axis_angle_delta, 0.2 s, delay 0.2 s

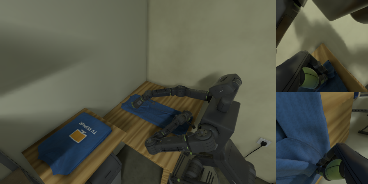R 702 30 837, 72 -28 -64, 4 93 -36, 0, tips 15 38 125, 22 51 126, 4 47 126, -12 47 122, -27 49 109. L 213 -115 827, 3 -42 -91, 12 90 -41, 0, tips 16 -40 124, 23 -52 126, 3 -49 125, -12 -47 121, -28 -49 109. Base. Camera 64 775 1745, 50 -62 -60, -79 -61 -2

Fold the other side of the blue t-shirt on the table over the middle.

right position: -0.1 -0.2 0.1; rotation: 0.91 0.38 0.13 3.9; gripper: 4.2; thumb: 0.0 -2.5 0.0; index: 0.0 3.0 0.0; middle: 0.0 3.4 0.1; ring: -0.3 3.5 0.0; little: -0.1 3.3 0.1
left position: 0.0 0.1 0.0; gripper: 1.9; thumb: -0.1 1.7 0.0; index: -0.1 -1.7 -0.1; middle: 0.1 -1.9 0.1; ring: -0.1 -2.3 0.1; little: 0.0 -2.2 0.1
base: 0.0 0.0 0.0
